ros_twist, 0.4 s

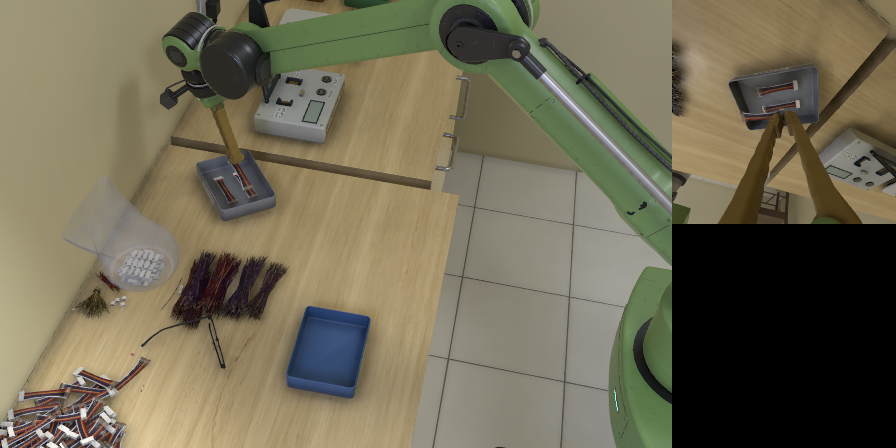R 872 -316 83, -22 -9 -97, 63 -77 -7, 3. Camera 427 957 1189, 14 -71 -69, -97 -22 3

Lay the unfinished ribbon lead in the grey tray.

twist: {linear: {x: 0.007, y: -0.007, z: -0.106}, angular: {x: 0.02, y: -0.01, z: 0.02}}
gripper: {position: 0.000}
